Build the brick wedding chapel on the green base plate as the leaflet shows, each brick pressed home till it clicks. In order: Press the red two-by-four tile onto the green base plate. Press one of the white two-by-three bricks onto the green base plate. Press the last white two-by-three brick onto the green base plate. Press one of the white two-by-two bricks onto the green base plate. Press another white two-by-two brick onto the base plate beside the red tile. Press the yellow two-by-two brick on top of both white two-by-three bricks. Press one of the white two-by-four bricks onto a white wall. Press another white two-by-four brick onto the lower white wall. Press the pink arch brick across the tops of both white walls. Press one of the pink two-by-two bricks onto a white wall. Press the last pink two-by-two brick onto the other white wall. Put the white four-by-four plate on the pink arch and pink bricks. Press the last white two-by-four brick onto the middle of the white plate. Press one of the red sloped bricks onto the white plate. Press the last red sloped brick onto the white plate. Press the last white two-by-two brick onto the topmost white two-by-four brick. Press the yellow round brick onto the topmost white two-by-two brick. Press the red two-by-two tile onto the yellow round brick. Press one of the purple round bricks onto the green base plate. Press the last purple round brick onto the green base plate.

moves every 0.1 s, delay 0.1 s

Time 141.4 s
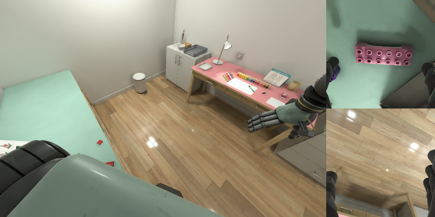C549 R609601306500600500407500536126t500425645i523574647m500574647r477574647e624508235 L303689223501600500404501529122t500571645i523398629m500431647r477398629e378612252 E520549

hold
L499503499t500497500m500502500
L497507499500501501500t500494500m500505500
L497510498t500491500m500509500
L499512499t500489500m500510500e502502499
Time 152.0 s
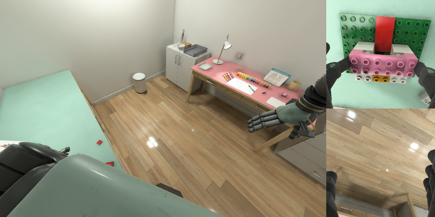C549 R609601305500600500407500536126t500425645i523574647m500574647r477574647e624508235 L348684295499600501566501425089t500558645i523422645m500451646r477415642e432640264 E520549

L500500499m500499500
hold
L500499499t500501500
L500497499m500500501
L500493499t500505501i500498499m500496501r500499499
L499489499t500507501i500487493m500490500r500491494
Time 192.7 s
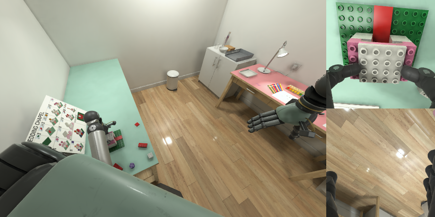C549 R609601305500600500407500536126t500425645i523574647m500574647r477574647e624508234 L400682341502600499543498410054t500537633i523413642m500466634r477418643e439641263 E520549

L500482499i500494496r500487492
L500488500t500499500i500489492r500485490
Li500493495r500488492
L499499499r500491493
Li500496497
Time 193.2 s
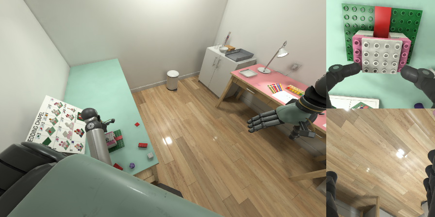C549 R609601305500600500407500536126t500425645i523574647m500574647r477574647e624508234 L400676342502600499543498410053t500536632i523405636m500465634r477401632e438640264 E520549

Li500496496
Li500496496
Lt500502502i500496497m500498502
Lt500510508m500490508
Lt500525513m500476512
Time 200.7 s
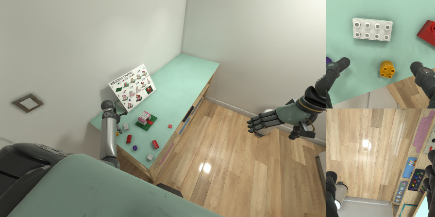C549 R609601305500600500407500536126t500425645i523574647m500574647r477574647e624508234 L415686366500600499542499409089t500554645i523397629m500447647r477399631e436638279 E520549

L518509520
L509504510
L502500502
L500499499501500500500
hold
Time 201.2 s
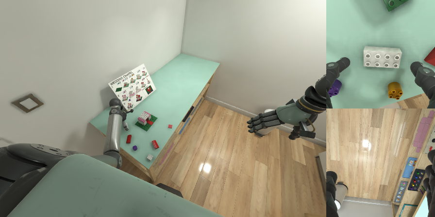C549 R609601305500600500407500536126t500425645i523574647m500574647r477574647e624508234 L421689374500600499540500408089t500554645i523397629m500447647r477399631e437636285 E520549

L499500499t500499500m500501500r500498498
L499502498t500495500m500505500
L499506496501500500500t500492500m500508500
L499510496t500489500m500510500r500498498
L499511498m500511500
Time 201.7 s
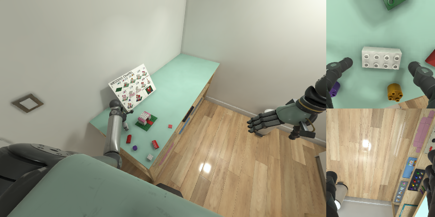C549 R609601305500600500407500536126t500425645i523574647m500574647r477574647e624508234 L421691373500600500540501408079t500549645i523397629m500453647r477399631e437636284 E520549

L499510499t500494500m500512500
L499507499t500495500m500505500
L500504499t500495500m500505500
Lt500501500m500501500
Lt500492499i500503502m500516497r500499499
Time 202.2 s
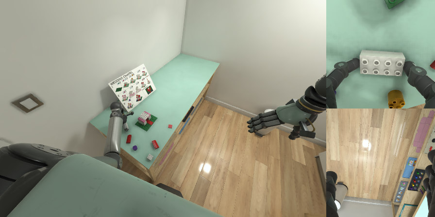C549 R609601305500600500407500536126t500425645i523574647m500574647r477574647e624508234 L421695373500600501540501408061t500542645i523397629m500463647r477400631e437636284 E520549

Lt500482496i500506505m500531491r500502502
Lt500473494i500506505m500539486r500505504
L499498499i500506505r500507505
L499494499t500472493i500506505m500540485r500507505
L500488499i500507505m500539486r500507505
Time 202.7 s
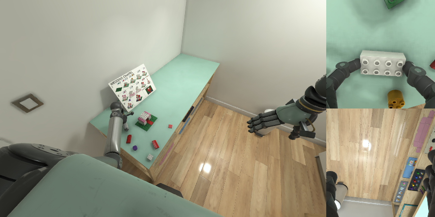C549 R609601305500600500407500536126t500425645i523574647m500574647r477574647e624508234 L421695373500600501540501408057t500541645i523404635m500466646r477406636e437636283 E520549

L500482499i500507504r500507504
L499479499t500474494i500507504r500506504
L499486499i500507504m500538486r500505503
L500494500i500507504m500538487r500505503
Lt500475494i500507504r500503501
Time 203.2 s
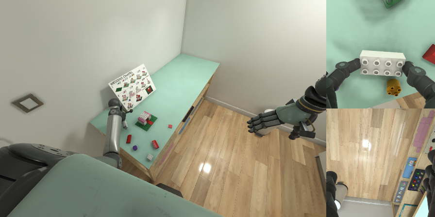C549 R609601305500600500407500536126t500425645i523574647m500574647r477574647e624508234 L421687373500600501540501408057t500540645i523415641m500466646r477415642e437636284 E520549

Li500506503
L501499500500499500500m500537487r500502501
L510493504500494500500i500503501r500504502
L521486509500490500500
L530479514500486500500
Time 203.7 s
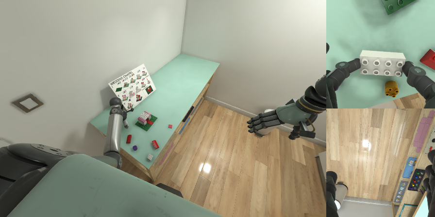C549 R609601305500600500407500536126t500425645i523574647m500574647r477574647e624508234 L424685374500600501545501411057t500540645i523422645m500466646r477420644e437636284 E520549

L535474516500483500500
L537472517500482499500
L537474517500482499500
L539478518500482499500
L539482518500483499500
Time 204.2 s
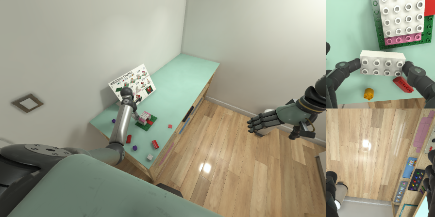C549 R609601305500600500407500536126t500425645i523574647m500574647r477574647e623508234 L444672383500600500571500430057t500540645i523423645m500466646r477421645e439632294 E520549

L535490516500486499500
L527498512500489499500t500474494m500539486r500501500
L515500506500493499500
L504499501t500473493m500540485
hold
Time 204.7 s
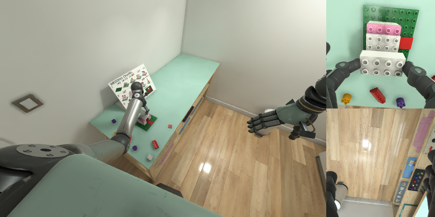C549 R609601305500600500407500536126t500425645i523574647m500574647r477574647e623508234 L458669390501600500584499446057t500540645i523423645m500466646r477423645e445627302 E520549

hold
hold
hold
L501512500501501502500
L502523500502501503500
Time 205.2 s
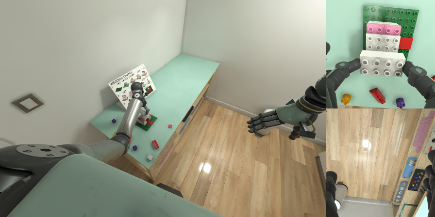C549 R609601305500600500407500536126t500425645i523574647m500574647r477574647e623508234 L458669390501600500584499446057t500540645i523423645m500466646r477422645e445627302 E520549

L501520499501501502500
L500511499
hold
hold
hold
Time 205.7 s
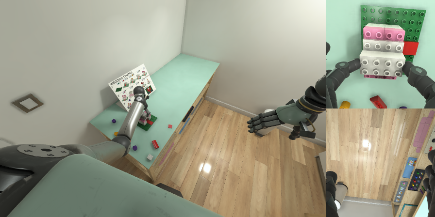C549 R609601305500600500407500536126t500425645i523574647m500574647r477574647e623508234 L459677390499600502584502445057t500540645i523423645m500466646r477422645e446628301 E520549

L499504499
L499508498
L499511497499500501500
L499514497
L498517497
L498518496
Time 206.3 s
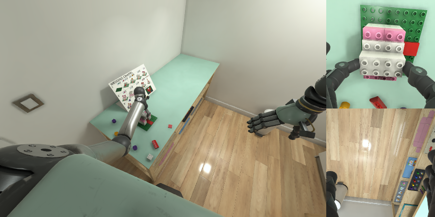C549 R609601305500600501407500536126t500425645i523574647m500574647r477574647e623508235 L459678391498600502584502445057t500540644i523423645m500465646r477422645e446628302 E520549

hold
hold
L499508497
L499503498
L499500499500500500500
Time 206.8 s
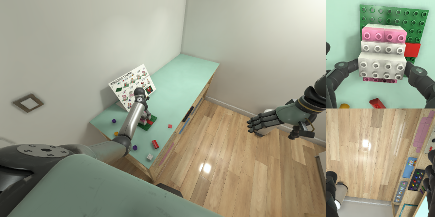C549 R609602305500600500407500536126t500425645i523574647m500574647r477574647e623508235 L459679391498600502584502445057t500540644i523423645m500465645r477422645e446628302 E520549

L499499499
L500499499
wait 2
L499498499t500479496m500531491
Lt500493499m500511498
L499498500t500501500m500500501
L499497500m500499500
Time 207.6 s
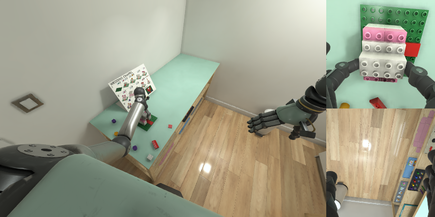C549 R609601305500600500407500536126t500425645i523574647m500574647r477574647e623508234 L459679390498600501584502445058t500541644i523423645m500465646r477422645e446628301 E520549

L499496499
L500496499t500501500m500500499
L500494499t500502501m500498500
L499491499t500510501i500492496m500492500r500492496
L499488499t500516501i500486492m500484500r500484491
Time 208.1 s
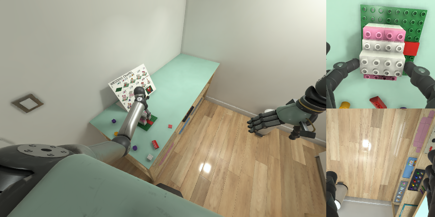C549 R609601305500600500407500536126t500425645i523574647m500574647r477574647e623508234 L459677390498600502584502445063t500543644i523423645m500462646r477422645e446628301 E520549

L500485497t500514500i500486492m500486500r500483490
L504483489500503499500i500487492r500485490
L509483477499507499500i500490493m500497500r500490492
L514486466499509500500t500501499i500491494r500493494
L517490457500510500500t500498500i500493495
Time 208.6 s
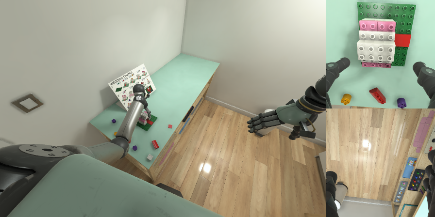C549 R609601305500600500407500536126t500425645i523574647m500574647r477574647e623508234 L461669385499600502581502441093t500559645i523405635m500447646r477402633e444630298 E520549

L518499454499511499500r500497498
L518508454499512499500t500498500i500498498
L518516456499512500500t500497500
L517521458499511500500t500498500
L516524459499511499500i500497497
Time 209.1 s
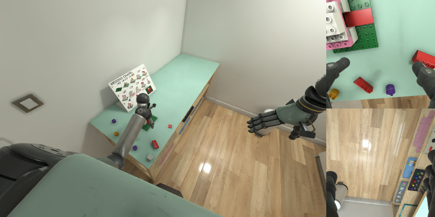C549 R609601305500600500407500536126t500425645i523574647m500574647r477574647e623508234 L470670362499600502567502426091t500556645i523399631m500447646r477397629e440637281 E520549

L515526460499511499500
L516527460499511500500
L515526461499511500500
L513521467499509499500
L510516474499507499500
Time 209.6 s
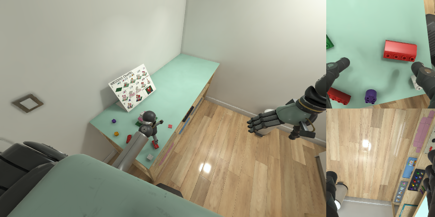C549 R609601305500600500407500536126t500425645i523574647m500574647r477574647e623508234 L479685340500600500550500413090t500555645i523400631m500447646r477397629e437641262 E520549

L505508485
hold
hold
hold
hold
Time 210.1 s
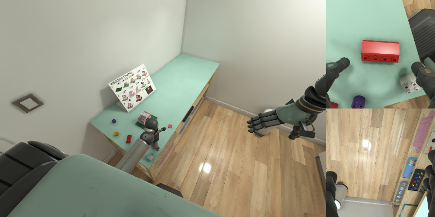C549 R609601305500600500407500536126t500425645i523574647m500574647r477574647e623508235 L482689333500600500544499410090t500555645i523400631m500447646r477397629e436641256 E520549

L499507500501500500500t500497500i500498498m500504500
L499514500501499500500t500493500m500508500
L499515499t500490500m500511500
L499512499t500490500m500512500
L499507499t500492500i500497497m500512500
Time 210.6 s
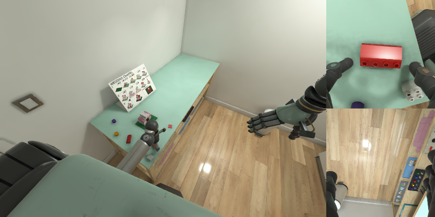C549 R609601305500600500407500536126t500425645i523574647m500574647r477574647e623508235 L482694333500600500545500411079t500550645i523401632m500454646r477397629e437641255 E520549

Lt500494500m500505500
Lt500494500m500505500
Lt500493500m500504500
L499499500t500500499m500502500
Lt500492499i500498498m500516497r500502501
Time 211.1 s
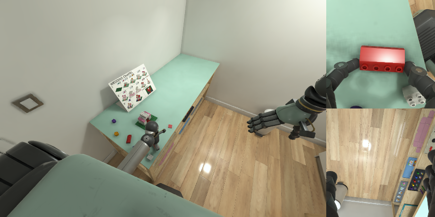C549 R609601305500600500407500536126t500425645i523574647m500574647r477574647e623508234 L482696333500600500545500411061t500542645i523401632m500463646r477397629e437641255 E520549

Lt500482497i500501501m500531492r500505504
L499499499t500473494i500504503m500539486r500506505
L499494499i500506504m500537487r500506505
L499488499t500471493i500506504m500538486r500506505
L499482500i500507504r500507505
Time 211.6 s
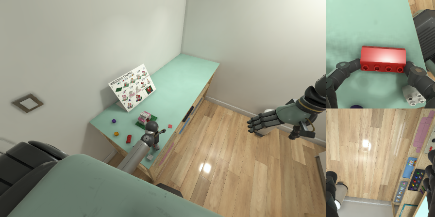C549 R609601305500600500407500536126t500425645i523574647m500574647r477574647e623508234 L482695333500600500545500411057t500541645i523406636m500466646r477403634e437641255 E520549

L499480500i500507504r500507505
L499486500t500473494i500507504r500507504
Li500507504m500537487r500506504
Li500507504r500505503
Li500507503r500505502
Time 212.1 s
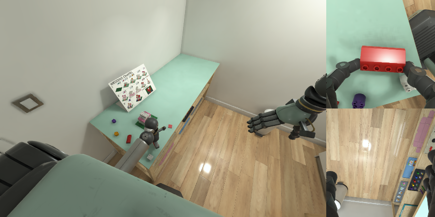C549 R609601305500600500407500536126t500425645i523574647m500574647r477574647e623508234 L482687333500600500545500411057t500541645i523415642m500466646r477413641e435641257 E520549

L499499499500501500500t500474494r500502501
L498496501500505500500r500502501
L497492504500510500500r500504502
L496489507500515500500r500503501
L495487508500518500500
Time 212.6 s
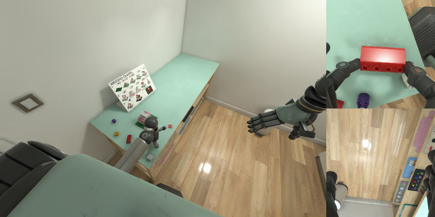C549 R609601305500600500407500536126t500425645i523574647m500574647r477574647e623508235 L481686334500600500538500408057t500541645i523423645m500466646r477418644e436641257 E520549

L495487508500518500500r500502501
L494487508500519500500
L494487509500519500500
L494488509500518500500
L494489510500519500500
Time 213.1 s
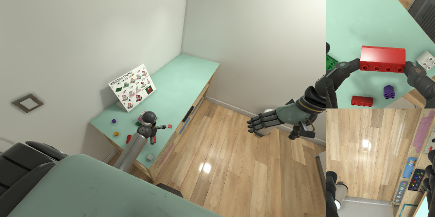C549 R609601305500600500407500536126t500425645i523574647m500574647r477574647e623508234 L479679339500600500504500400057t500541645i523423645m500466646r477422645e439641260 E520549

L494489510500518500500
L494489511500518500500
L493490511500519500500
L493491511500519500500t500472494m500539486
L493492511500518500500
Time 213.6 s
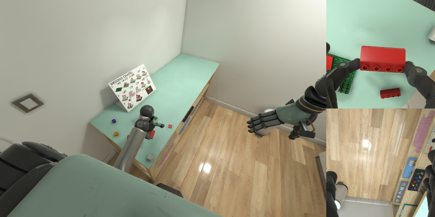C549 R609601305500600500407500536126t500425645i523574647m500574647r477574647e623508234 L476674345500600500469500405057t500541645i523423645m500466646r477422645e444641264 E520549

L492492512500519500500
L492493513500519500500
L493494512500518500500
L492494513500518501500
L492496513500518501500
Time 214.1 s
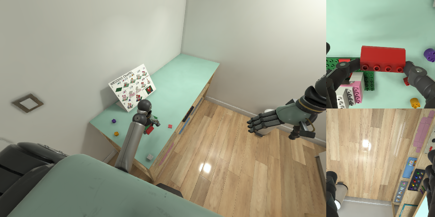C549 R609601305500600500407500536126t500425645i523574647m500574647r477574647e623508234 L473670352500600500437500422057t500541645i523423645m500466646r477422645e448640269 E520549

L492496514500519500500
L492497513500519500500
L492498513500518500500
L492499513500518500500
L492499514501519500500
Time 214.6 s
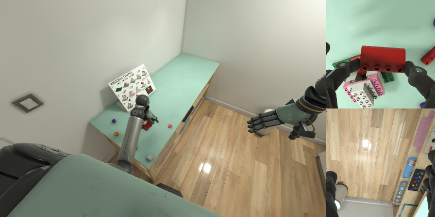C549 R609601305500600500407500536126t500425645i523574647m500574647r477574647e623508234 L469668360499600500414499449057t500541645i523423645m500466646r477422645e452638276 E520549

L492500514501519500500
L492500513500518500500
L492500513500518500500
L491500513500519500500
L491500513500519500500
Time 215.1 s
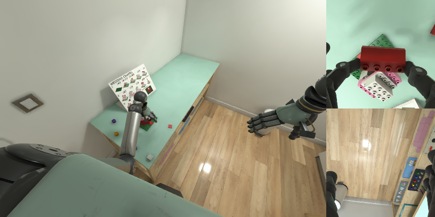C549 R609601305500600500407500536126t500425645i523574647m500574647r477574647e623508234 L465669368500600501402500482057t500541645i523423645m500466646r477422645e454636282 E520549

L492501513500518500500
L492501513501518500500
L492501513501519500500
L492500514500519500500
L492501513500518500500
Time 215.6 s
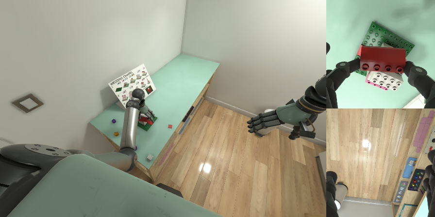C549 R609601305500600500407500536126t500425645i523574647m500574647r477574647e623508234 L461670375500600501402499518057t500541645i523423645m500466646r477422645e454634289 E520549

L492500513500518499500
L492500513500518499500
L493499511501515500500
L494499508501512500500
L496499503500507500500
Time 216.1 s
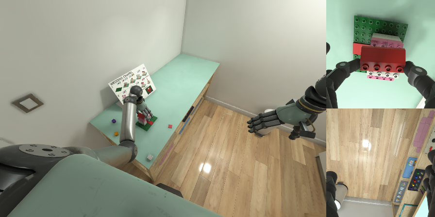C549 R609601305500600500407500536126t500425645i523574647m500574647r477574647e623508234 L457670383500600501413500550057t500541645i523423645m500466646r477422645e454630296 E520549

L499499500
hold
hold
hold
L499501500500500499500
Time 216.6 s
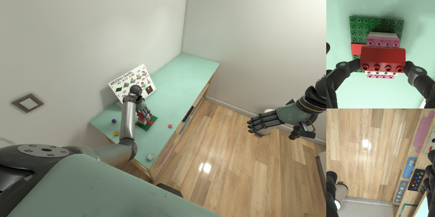C549 R609601305500600500407500536126t500425645i523574647m500574647r477574647e623508234 L457670384500600501417500555057t500541645i523423645m500466646r477422645e454630297 E520549

L498505500
L499511499500500499500
L499516499
L499515499
L499510500
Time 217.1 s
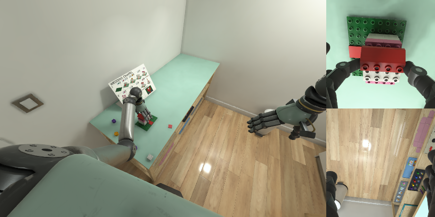C549 R609601305500600500407500536126t500425645i523574647m500574647r477574647e623508234 L457676384502600501417501555057t500541645i523423645m500466646r477422645e452630297 E520549

hold
L500501499
hold
hold
L500500499500501500500
hold
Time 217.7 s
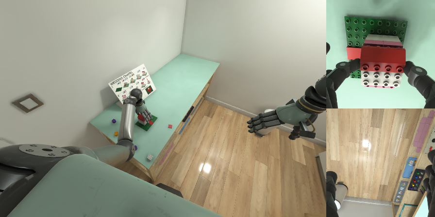C549 R609601305500600500407500536126t500425645i523574647m500574647r477574647e623508234 L457677384502600501417501555057t500541645i523423645m500466646r477422645e451630297 E520549

L500504498
L499507498
L499510497499501500500
L499513496
L499514496
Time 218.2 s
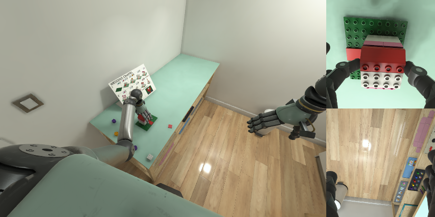C549 R609601305500600500407500536126t500425645i523574647m500574647r477574647e623508235 L457679385501600501417501556057t500541645i523423645m500466646r477422645e450630297 E520549

L499517495498500500500
L499517495
L499515496
L498510497
L498505498499501499500
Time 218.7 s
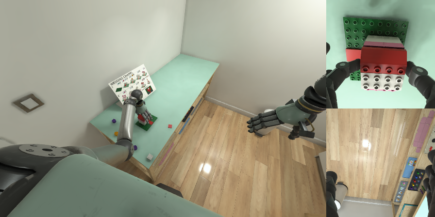C549 R609602305500600501407500536126t500425645i523574647m500574647r477574647e623508236 L457679385501600501417500556056t500542645i523423645m500467645r477422645e450630298 E520549

L499502499
L499500499500500499500
L499500499
L499500499
hold
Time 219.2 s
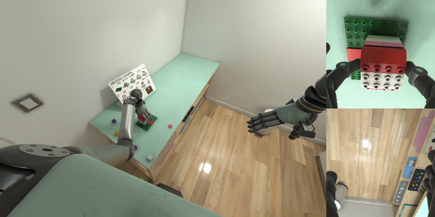C549 R609601305500600500407500536126t500425645i523574647m500574647r477574647e623508234 L457679384502600501417501556057t500541645i523423645m500467646r477422645e451630297 E520549

hold
Lt500485498m500521495
Lt500500499m500501500
Lt500501500m500499500
hold
L499499500t500500501
Lt500501500i500498499m500499500r500498499
L499494499t500501500
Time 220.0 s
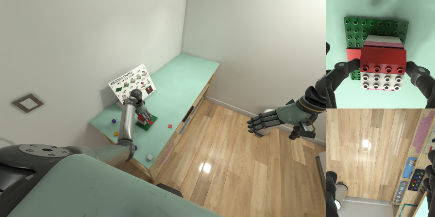C549 R609601305500600500407500536126t500425645i523574647m500574647r477574647e623508234 L457679384502600500417502556062t500544645i523423645m500464646r477422645e451630297 E520549

L500485499t500509500i500476485m500504500r500476484
L499481500500500501500t500504501i500480488m500512499r500481488
L498482501500500502500t500496500i500491495m500512498r500491494
L497487501499500502500t500491500i500506504m500512498r500506504
Lt500498500i500494495m500484502r500493495
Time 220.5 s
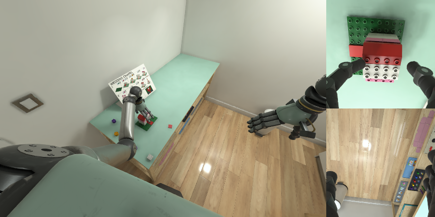C549 R609601305500600500407500536126t500425645i523574647m500574647r477574647e623508234 L456672385501600501417500556058t500548645i523404634m500472645r477404634e453629298 E520549

Li500491493r500491493
Li500491493
Li500496497
Lr500497497
Lt500498499m500505499r500497498
